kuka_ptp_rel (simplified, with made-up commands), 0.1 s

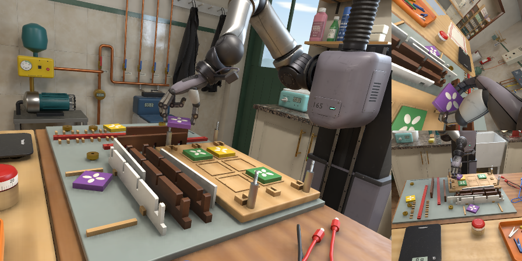R joints 141 19 30 108 87 52 -77, 534 -123 121, 0 -5 -100, 89 -45 2, 52, tips 14 7 105, 17 72 105, 3 71 105, -9 34 55. Torso joints 756. Base. Camera 856 425 261, -55 -80 -25, -84 54 12

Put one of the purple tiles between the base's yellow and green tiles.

PTP_REL {A1 1.03, A2 -0.49, A3 1.52, A4 3.42, A5 -1.11, A6 -0.76, A7 0.44}
GRIP(36.9)
